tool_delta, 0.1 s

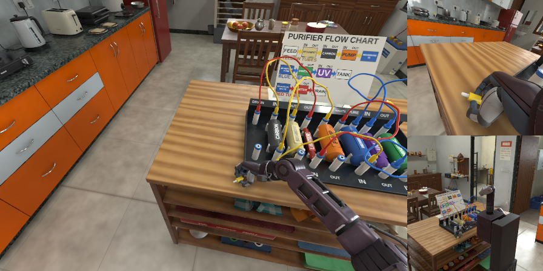R 125 604 358, -43 89 -19, -37 2 93, 2, tips 14 28 90, 15 49 91, 5 36 55, -8 34 51, -17 33 44. Base. Head 10 46. Camera 607, 0 72 70, 100 0 0

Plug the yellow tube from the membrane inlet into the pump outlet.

R505499481500500500498t503519489i504482489m500500499r500500498l500500500 B500500500
